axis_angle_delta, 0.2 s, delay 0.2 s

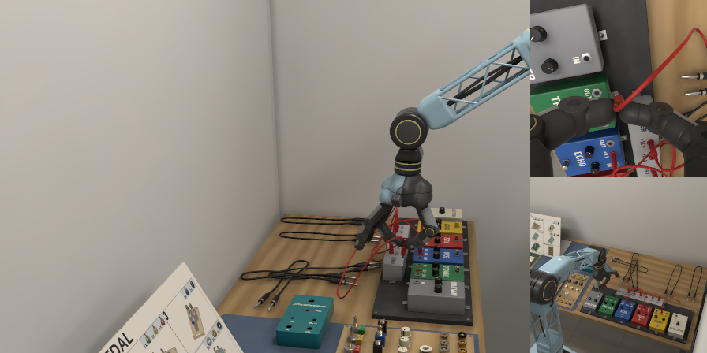R 574 51 133, 5 0 -100, 100 -7 5, 2, tips 0 -15 159, 30 95 176, 0 11 160, -30 95 176. Base. Camera 241 1500 722, 41 -87 -27, -91 -41 -5

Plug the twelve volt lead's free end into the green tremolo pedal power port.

position: -0.6 -3.8 -1.3; rotation: 0.26 0.13 0.96 22.0; gripper: 0.0; thumb: 0.0 1.6 -1.0; index: 0.0 0.1 0.0; middle: 0.0 -2.2 -1.5; ring: 0.0 0.0 0.0
base: 0.0 0.0 0.0
